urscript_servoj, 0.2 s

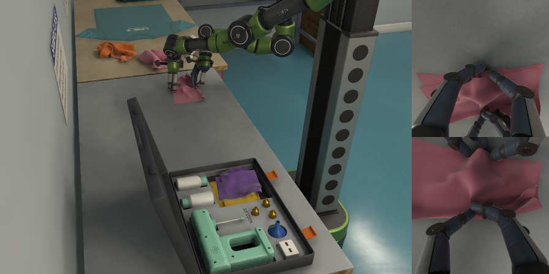R joints 22 -10 110 40 -102 58, 439 -276 18, 35 -2 -94, 16 -98 8, 4, tips 0 -16 141, 12 -8 141, -12 18 144. L joints -43 48 28 38 -58 100, 543 -272 19, 9 0 -100, -25 -97 -2, 18, tips 0 24 146, 12 0 147, -12 -22 147. Torso joints 647. Base. Camera 756 1423 884, -18 -81 -56, -98 21 0
servoj([0.3877, -0.1812, 1.9180, 0.7021, -1.7734, 1.0150]) # right
rq_move(247) # right
set_thumb([0.000, -0.016, 0.141]) # right
set_index([0.012, -0.008, 0.141]) # right
set_middle([-0.012, 0.018, 0.144]) # right
servoj([-0.7446, 0.8292, 0.4927, 0.6613, -1.0045, 1.7537]) # left
rq_move(218) # left
set_thumb([0.000, 0.024, 0.146]) # left
set_index([0.012, 0.000, 0.147]) # left
set_middle([-0.012, -0.022, 0.147]) # left
set_torso([0.647])
set_base([0.000, 0.000, 0.0000])

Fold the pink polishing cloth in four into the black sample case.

servoj([0.3834, -0.1849, 1.9151, 0.7013, -1.7667, 1.0150]) # right
rq_move(255) # right
set_thumb([0.000, -0.003, 0.136]) # right
set_index([0.012, -0.019, 0.136]) # right
set_middle([-0.012, 0.000, 0.138]) # right
servoj([-0.7438, 0.8267, 0.4875, 0.6523, -1.0014, 1.7552]) # left
rq_move(254) # left
set_thumb([0.000, 0.018, 0.146]) # left
set_base([0.000, 0.000, 0.0004])
